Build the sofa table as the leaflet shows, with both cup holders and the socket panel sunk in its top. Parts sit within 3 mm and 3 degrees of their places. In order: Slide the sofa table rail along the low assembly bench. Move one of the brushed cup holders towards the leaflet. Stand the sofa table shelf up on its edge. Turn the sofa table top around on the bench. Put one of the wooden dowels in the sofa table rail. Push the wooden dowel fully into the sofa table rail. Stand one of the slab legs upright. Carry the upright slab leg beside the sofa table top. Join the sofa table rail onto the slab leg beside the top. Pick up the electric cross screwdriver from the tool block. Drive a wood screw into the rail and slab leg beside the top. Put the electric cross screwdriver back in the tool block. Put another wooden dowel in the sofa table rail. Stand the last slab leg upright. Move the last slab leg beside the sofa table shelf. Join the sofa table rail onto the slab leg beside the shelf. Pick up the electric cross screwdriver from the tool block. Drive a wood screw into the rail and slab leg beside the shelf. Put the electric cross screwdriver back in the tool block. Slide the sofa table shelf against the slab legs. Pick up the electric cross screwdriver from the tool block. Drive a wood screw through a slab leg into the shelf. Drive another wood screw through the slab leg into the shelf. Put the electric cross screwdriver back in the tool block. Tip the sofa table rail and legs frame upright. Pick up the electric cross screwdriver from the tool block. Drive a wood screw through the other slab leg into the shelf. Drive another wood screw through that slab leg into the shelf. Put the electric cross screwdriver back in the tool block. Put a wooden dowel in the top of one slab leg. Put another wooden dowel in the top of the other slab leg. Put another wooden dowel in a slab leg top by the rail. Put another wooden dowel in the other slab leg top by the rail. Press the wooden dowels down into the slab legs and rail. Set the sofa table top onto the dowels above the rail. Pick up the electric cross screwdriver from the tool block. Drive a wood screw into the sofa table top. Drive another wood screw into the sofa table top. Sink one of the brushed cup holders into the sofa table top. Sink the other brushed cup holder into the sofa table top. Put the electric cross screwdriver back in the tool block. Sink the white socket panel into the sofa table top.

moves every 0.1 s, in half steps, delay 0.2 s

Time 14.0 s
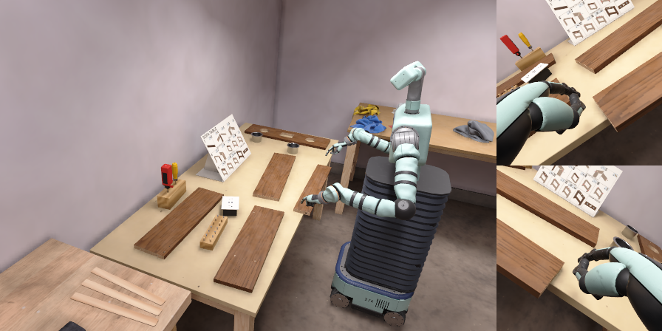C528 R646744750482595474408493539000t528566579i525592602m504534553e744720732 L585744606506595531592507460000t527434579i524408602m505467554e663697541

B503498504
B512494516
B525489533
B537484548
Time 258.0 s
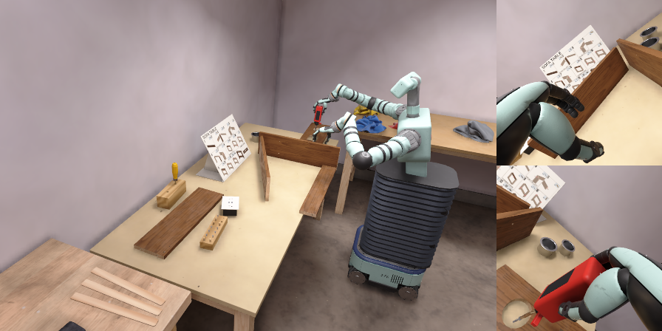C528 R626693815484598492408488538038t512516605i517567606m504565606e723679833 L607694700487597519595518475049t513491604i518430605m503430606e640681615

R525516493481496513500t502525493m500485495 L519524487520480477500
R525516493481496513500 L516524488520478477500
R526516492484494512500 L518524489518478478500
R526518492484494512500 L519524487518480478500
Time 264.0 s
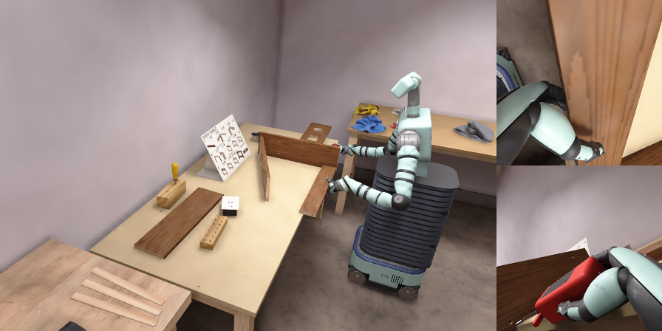C528 R660756802454500411420458542037t513516605i517567606m503564605e751746787 L624759692472502596497400501048t513491604i518430605m503430606e691727601

Lt500496500i500505500m500506500
Lt500496500i500505500m500506500
Lt500496500i500505500m500506500
Lt500496500i500505500m500506500
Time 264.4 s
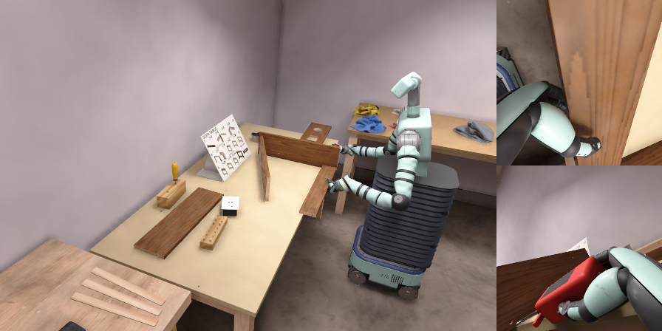C528 R660756802454500411420458542037t513516605i517567606m503564605e751746787 L624759692472502596497400501034t513485604i518437605m503439606e691727601

Lt500496500i500505500m500506500
Lt500496500i500505500m500506500
Lt500496500i500505500m500506500
Lt500496500i500505500m500501499
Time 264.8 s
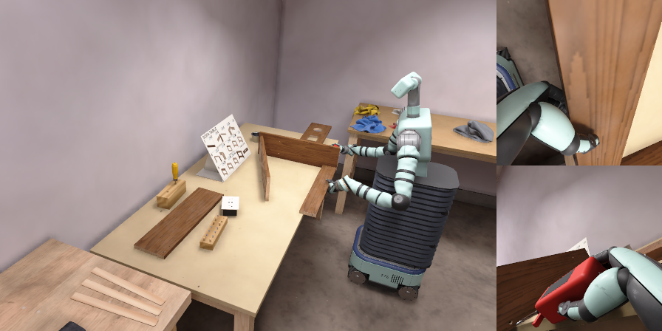C528 R660756802454500411420458542037t512516605i517567606m503564605e751746787 L624759692472502596497400501023t513480604i518444605m503446606e691727601

Lt500495500i500506500
Lt500495500i500501500
Lt500499499i500503499m500502499
Lt501483494i499514495m500508497
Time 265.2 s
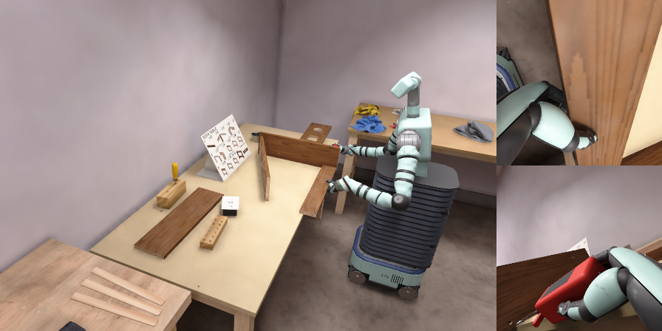C528 R660756802454500411420458542037t512516605i517567606m503564605e751746787 L624760692472502596497400501017t513476605i518447606m503446606e691727601

Lt504468484i498525488m501514494
Lt506459475i498531483m501517492
hold
L501496498i497530483
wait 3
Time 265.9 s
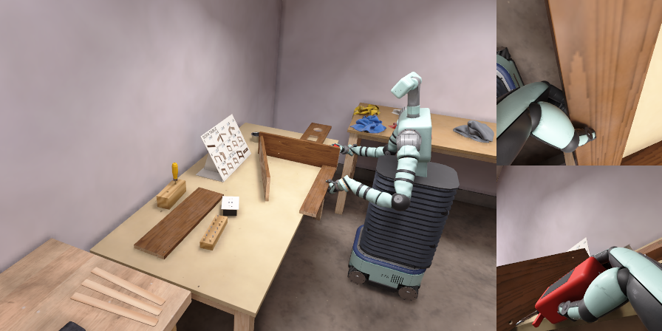C528 R660756802454500411420458542037t512516605i517567606m503564605e751746787 L624760692472502596496400501012t513473604i518449605m505448605e690727601

L501500498
L501502498
L501506498
L501508498
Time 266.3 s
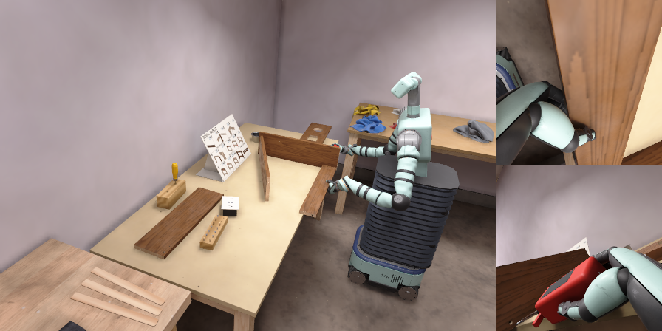C528 R660756802454500411420458542037t512516605i517567606m503564605e751746787 L624760692472502596497400501012t513473604i518449605m505448605e691727601

hold
Lt507458474
hold
hold
R499496496
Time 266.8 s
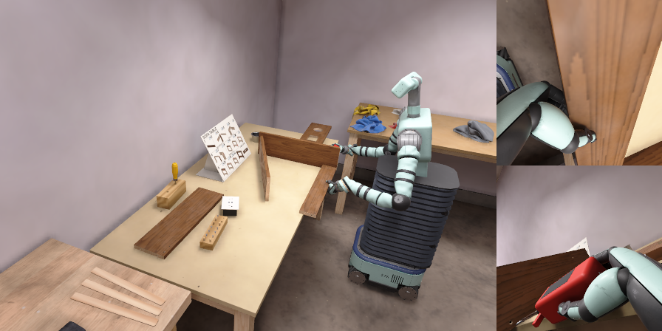C528 R660756802454500411420458542037t512516605i517567606m503564605e751746787 L624760692472501596497400500012t513475604i518451605m505450605e691728601

R497496491497500501500
R496494486
R495494484497500501500
R495496484497500503500
R497496489497500501500
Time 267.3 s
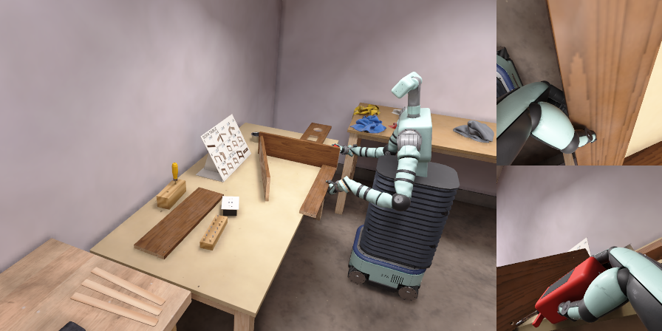C528 R660756800454499411420458542037t512516605i517567606m503564605e751746786 L624760692472501596497400500012t513475604i518451605m505450605e691728601

hold
R501496498
hold
hold
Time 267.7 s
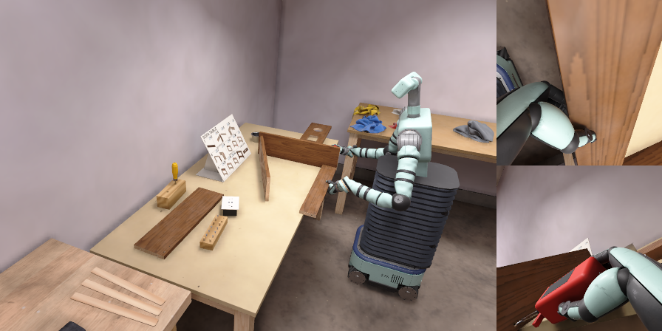C528 R659756798454497411420458543037t512516605i517567606m503564605e750747784 L624760692472501596497400500012t513475604i518451605m505450605e691728601

R499496497
R497496495
R498496493497498501500
R498496493 Lt508458473i498527484m500514493
R496496492500500500500
R496496492
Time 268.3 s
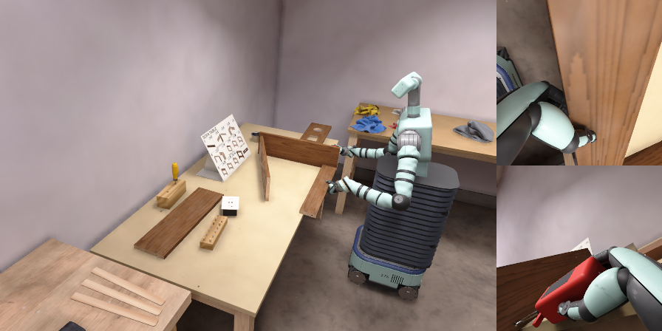C528 R659756797455497411420458542037t512516605i517567606m503564605e750747784 L624760692472501596497400500012t513475604i518451605m505450605e691728601

R498496493
R500496494
hold
hold
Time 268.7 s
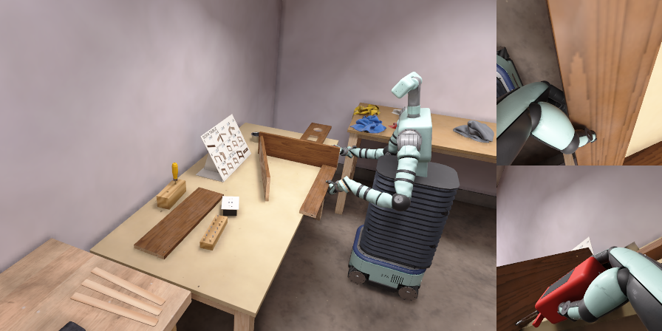C528 R658756795455497411420458542037t512516605i517567606m503564605e750747783 L624760692472501596497400500012t513475604i518451605m506450605e691728601

hold
R497496495
R497496491
R495498488 Lt509458473
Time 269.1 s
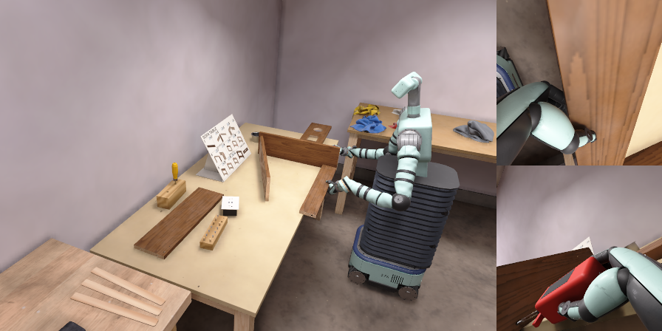C528 R658756795455497411420458542037t512516605i517567606m503564605e750747782 L624760692472501596497400500012t513475604i518451605m506450605e691728601

R495498488
R495496488
R497496491
hold
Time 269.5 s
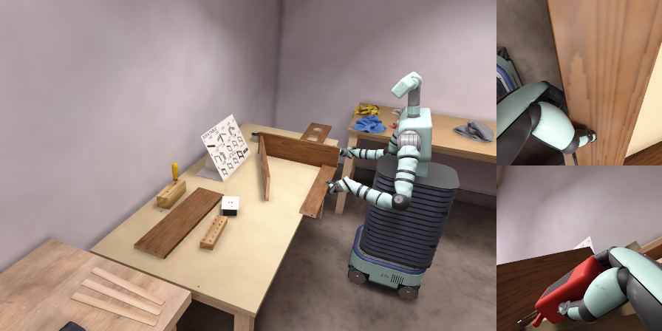C528 R657756793455497411420458542037t512516605i517567606m503564605e749747781 L624760692472501596497400500012t513475604i518451605m506450605e691728601

R501498496
hold
hold
R497496495 L502504501
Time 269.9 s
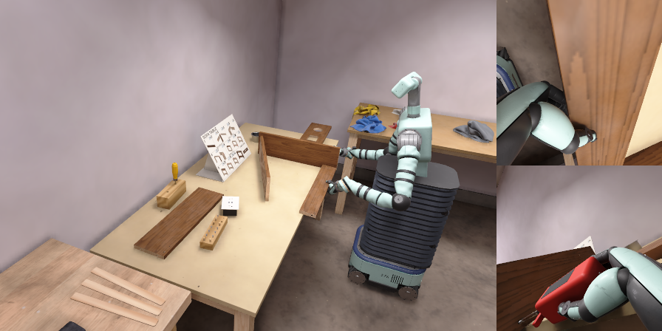C528 R656756792454497411420458542037t512516605i517567606m503564605e749748780 L624760692472501596497400500012t513475604i518451605m506450605e691728601

R496496492
R497496491 L502502501
R496496486 L503502503
R495496484
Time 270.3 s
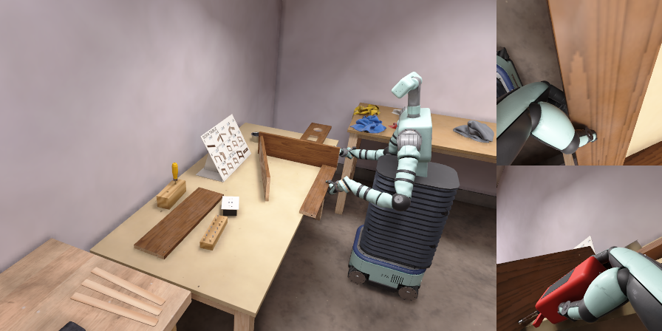C528 R656756792454497411420458543037t512516605i517567606m503564605e749748780 L624760692472501596497400500012t514475604i518451605m506450605e691728601

R494496481
R492496479t503526492m501486497 L504504506
R492496479i500493500m501488498
R492498479
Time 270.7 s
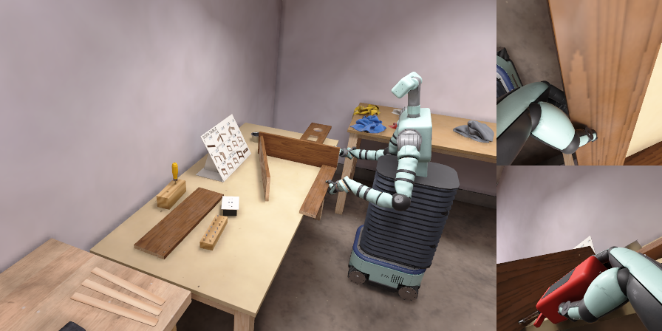C528 R656756791454497411420458543037t512516605i517568606m503565605e750748780 L624760692472501596497400501012t514475604i518451605m507450605e691728601

R493498483
R493496483
R493496483
hold
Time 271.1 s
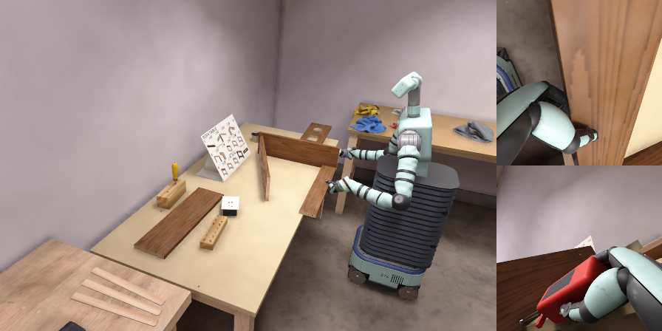C528 R656757790454497411420458543037t510516604i518566606m503565605e749748779 L624760692471501596498400501012t515476604i518451605m507451604e691728601

hold
R495496484
R495496484
hold
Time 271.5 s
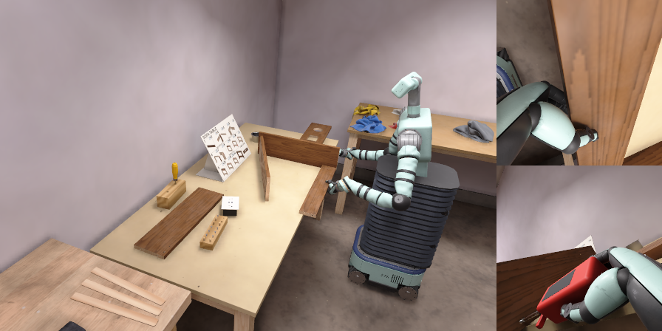C528 R655756790454497411420458543037t509516604i518566606m504565605e749748779 L624760692471501596498400501012t515476604i518451605m507451604e691728601

Lt507457473i498526485
R495496484
hold
hold
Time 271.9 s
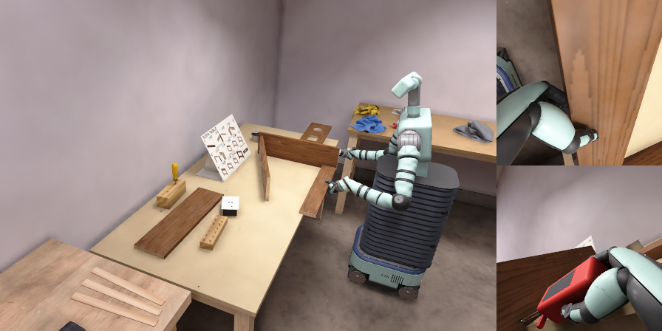C528 R655756789454497411420458543037t508516604i518566606m504566605e749748779 L624760692471501596498400501012t515476604i518451605m507451604e691728601

R492498485 L504504508
hold
Lt504457474i498527484
R495496484
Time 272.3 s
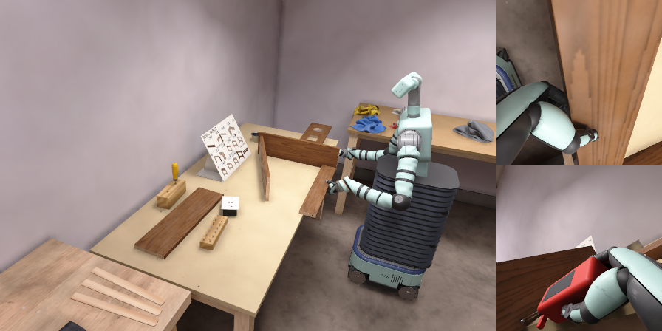C528 R655756789454497411420457543037t508516604i518565606m504566606e749748779 L624760692471501596498400501012t516476604i518451605m507451604e691728601

hold
hold
hold
hold
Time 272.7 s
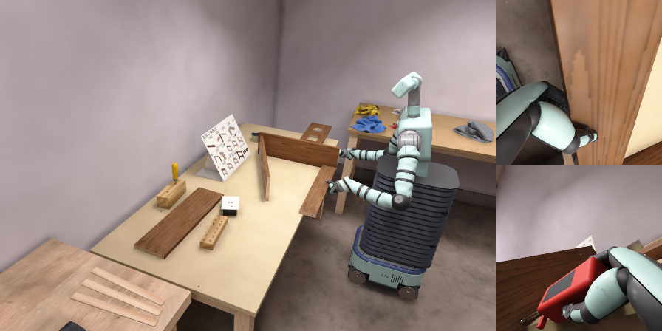C528 R655756789454497411420457543037t507516604i518565606m504566606e749748778 L624760692471501596498400501012t515476604i518451605m507451604e691728601

R493496483
R492496480
R492498479
R492498479
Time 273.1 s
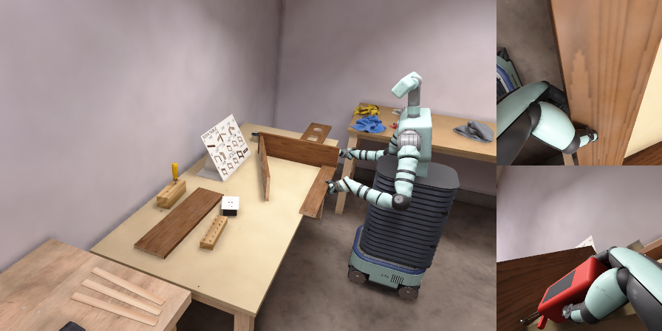C528 R655756789454497411420457543037t507516604i518565606m504566606e749748778 L624760692471501596497400501012t515476604i518451605m507451604e691728601

hold
R492498479
hold
hold
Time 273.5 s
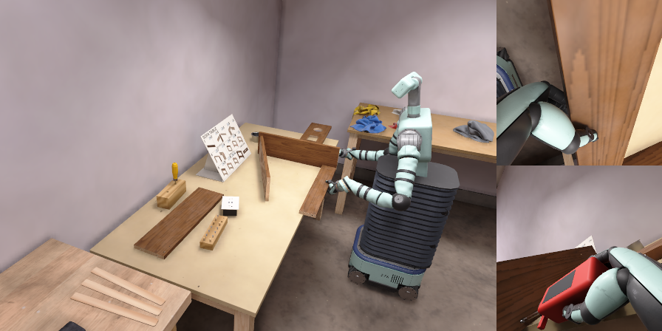C528 R655756789454497411420457543037t506516604i518565606m504566606e749748778 L624760692471501596497400501012t515476604i518451605m507451604e691728601

hold
R492498480
hold
R492498480
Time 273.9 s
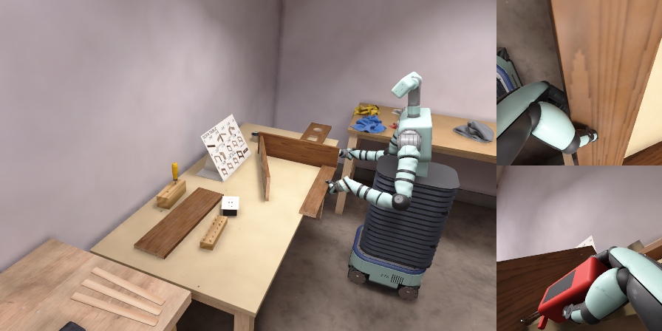C528 R655756788454497411420457543037t506516604i518565606m504566606e749748778 L624760692471501596497400501012t515476604i518451605m507451604e691728601

hold
R492498480
hold
R492498480
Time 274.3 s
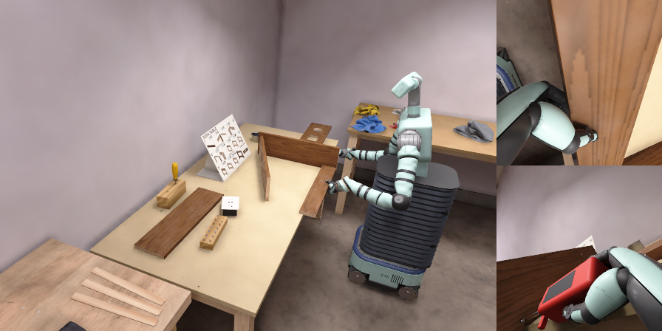C528 R655756788454497411420457543037t506516604i518565606m504566606e749748778 L624760692471501596497400501012t515476604i518451605m507451604e691728601

hold
R492498480
hold
R492498480
